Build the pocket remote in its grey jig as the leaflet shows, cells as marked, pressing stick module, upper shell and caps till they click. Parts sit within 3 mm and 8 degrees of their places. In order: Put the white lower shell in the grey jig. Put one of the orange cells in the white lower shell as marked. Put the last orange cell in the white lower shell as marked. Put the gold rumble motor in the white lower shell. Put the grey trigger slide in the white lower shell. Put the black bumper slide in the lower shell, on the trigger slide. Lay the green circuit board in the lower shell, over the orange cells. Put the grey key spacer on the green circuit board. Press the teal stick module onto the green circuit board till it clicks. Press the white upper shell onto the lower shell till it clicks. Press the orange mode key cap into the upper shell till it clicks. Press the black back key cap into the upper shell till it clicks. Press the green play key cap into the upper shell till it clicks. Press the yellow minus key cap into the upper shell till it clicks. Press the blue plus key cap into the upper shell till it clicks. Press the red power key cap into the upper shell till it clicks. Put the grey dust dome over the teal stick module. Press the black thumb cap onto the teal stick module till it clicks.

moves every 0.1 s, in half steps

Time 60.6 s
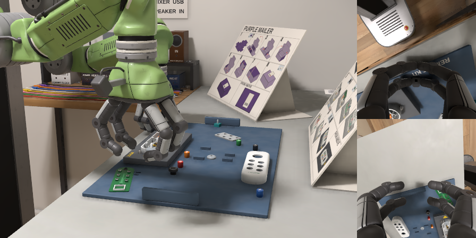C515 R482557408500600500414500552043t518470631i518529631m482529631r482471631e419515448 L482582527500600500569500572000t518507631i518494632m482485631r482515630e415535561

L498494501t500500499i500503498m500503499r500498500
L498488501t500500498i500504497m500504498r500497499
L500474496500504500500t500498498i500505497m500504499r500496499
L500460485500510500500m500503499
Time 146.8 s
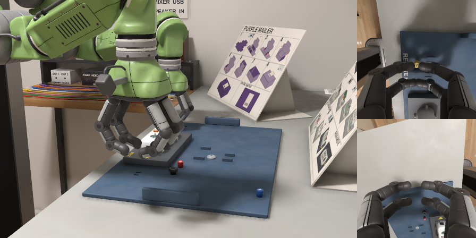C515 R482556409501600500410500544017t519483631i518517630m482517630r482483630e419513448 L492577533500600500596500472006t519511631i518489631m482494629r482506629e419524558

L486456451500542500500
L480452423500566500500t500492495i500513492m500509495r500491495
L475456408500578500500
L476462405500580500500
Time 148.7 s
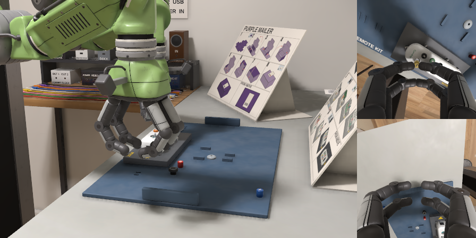C515 R482556408501600500410500544017t519483631i518517630m482517630r482483630e419513448 L483567498500600500526500403006t519511631i518489631m482494629r482506629e430517552

L500512500500498500500
L498514501
L498512501
L498510501
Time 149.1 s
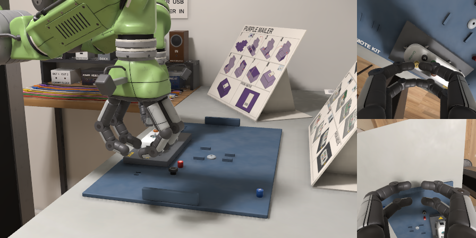C515 R482556408501600500410500544017t519483631i518517630m482517630r482483630e419513448 L483570497500600501527501404006t519511631i518489631m482494629r482506629e430519552

L498510501
L498512501
L499516503
L497518504
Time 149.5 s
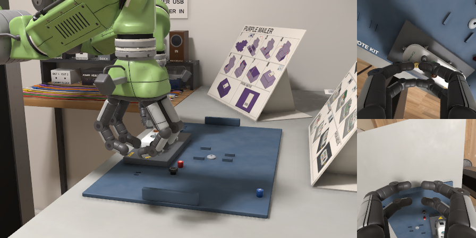C515 R482556409501600500410501544017t519483631i518517630m482517630r482483630e419513448 L483571497500600500527500404006t519510630i518488630m482494629r482506629e430519552

L497516504
L497514504
L497506504
L497498504
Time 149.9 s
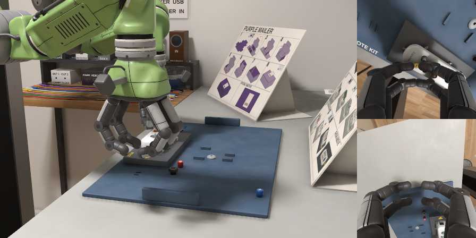C515 R482556409501600500410501544017t519483631i518517630m482517630r482483630e419513448 L483571497501600500527500404006t519510630i518488630m482494629r482506629e430520552

L497492504
L497488504
hold
hold
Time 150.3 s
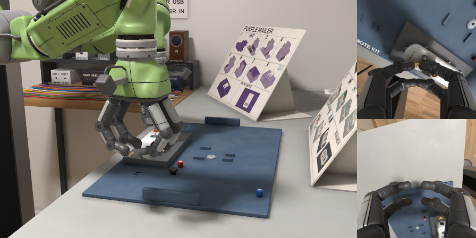C515 R482556408501600500410500544017t519483631i518517630m482517630r482483630e419513448 L483569497500600500527500404006t519511631i518489631m482494629r482506629e430519552

L498498501
hold
R502498504t500501500i500499500m500499500r500501500 L498500501t500493496i500510495m500507496r500493496
R512498507500492500500 L498506501t500498499i500503499m500502499r500498499
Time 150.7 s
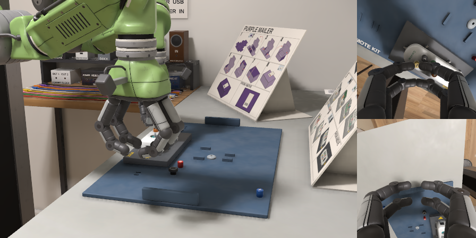C515 R482556409501600500410500544017t519483631i518516630m482517630r482483630e419513448 L483569497500600501527501404006t519511631i518489631m482494629r482506629e430519552

R528500513500482500500 L498510501t500501500i500499500m500499500r500501500
R553504524500470500500 L499504503t500502500
R575508533500458500500 L501494502t500503500i500498500m500498500r500502500
R594518540500448500500 L500486500t500503500i500497500m500498500r500502500
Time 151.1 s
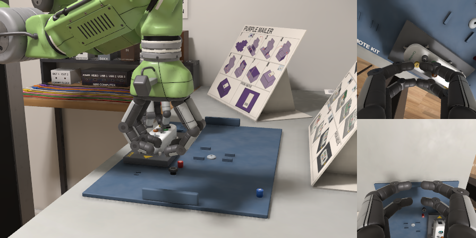C515 R493557413500600500403499523016t519484631i518516630m482516630r482484630e427512447 L483570497500600500527500404009t519513631i518488631m482492630r482508630e430519552

R603528545499442498500 L502480504t500503500i500497500m500494500r500506500
R605536546499440498500 L508476518500492500500t500501500r500506501
R605540546499440498500 L521472535500480500500m500495501
R595538542500446496500 L535470556500468500500
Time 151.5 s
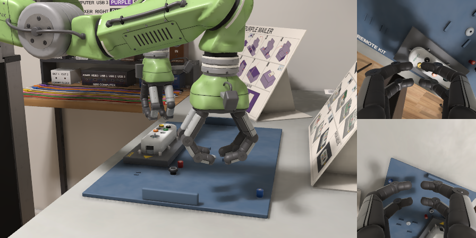C515 R516565422498600500402498480015t519484631i518516630m482516630r482484630e444510446 L485565501500600500533500406014t519515631i518485631m482487630r482513630e430517552

R579536536500454496500 L547474573500460500500
R554530526500468496500 L552476579500456500500
R534522517500480496500 L553480581502454499500
R518514509500490496500 L554482583502452499500e521502497
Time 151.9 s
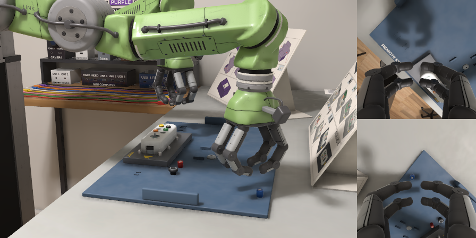C515 R528571428498600500410498457015t519484631i518516630m482516630r482484630e455507447 L495560515500600499558500418013t519515631i518485631m482486631r482514630e430515553

R505508502 L554484583502452499500e527504496
R500502500499498498500 L556484582502454499500e532500498
Re502492499 L556484582502454499500e539496499
L556488582502452499500
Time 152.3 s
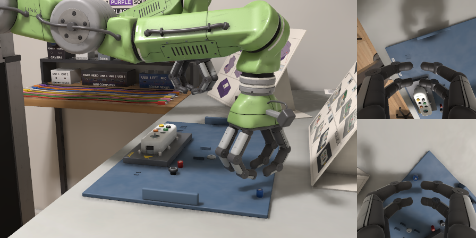C515 R530573429499600500411499454015t519484631i518516630m482516630r482484630e455508447 L509557535500600499585500447014t519515631i518485631m482486631r482514630e437515553

L554490583502452499500
L552492579502454499500
L550496574502458499500
L539500559502468499500
